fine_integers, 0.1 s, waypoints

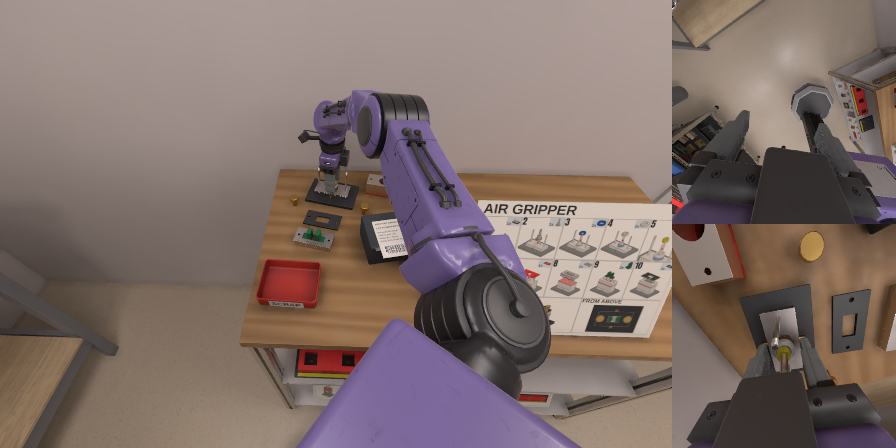R 548 -584 56, 0 0 -100, -42 91 0, 45. L 403 427 509, 0 0 -100, 0 -100 0, 94. Base. Head -50 49. Camera 100 -60 670, 42 -50 -76, -77 -64 0
54820,-58386,5642,6727,-30684,0,4459,40297,42682,50907,31414,-2,8,9400,0,0,0,-8776,8638

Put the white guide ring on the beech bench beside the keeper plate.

54820,-58404,5709,6750,-30643,20,2059,40299,42709,50898,31413,1,11,9400,39,-1,0,-8753,8638
